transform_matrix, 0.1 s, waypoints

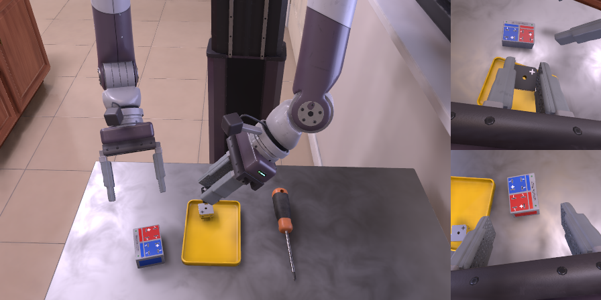R 519 -182 92, 68 23 -70, 33 -94 1, 82. L 544 -42 139, 16 -69 -70, -97 -23 0, 28. Camera 1011 16 660, -74 -5 -67, -8 100 1
right matrix: 0.657 0.330 0.678 0.519 0.235 -0.944 0.232 -0.182 0.716 0.007 -0.698 0.092; gripper: 0.082
left matrix: 0.161 -0.973 0.164 0.544 -0.684 -0.230 -0.692 -0.042 0.712 -0.001 -0.703 0.139; gripper: 0.028

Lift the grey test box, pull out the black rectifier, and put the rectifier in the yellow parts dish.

right matrix: 0.662 0.322 0.676 0.510 0.226 -0.947 0.230 -0.193 0.714 0.000 -0.700 0.111
left matrix: 0.224 -0.945 0.238 0.552 -0.666 -0.326 -0.671 -0.036 0.712 -0.008 -0.703 0.119; gripper: 0.000
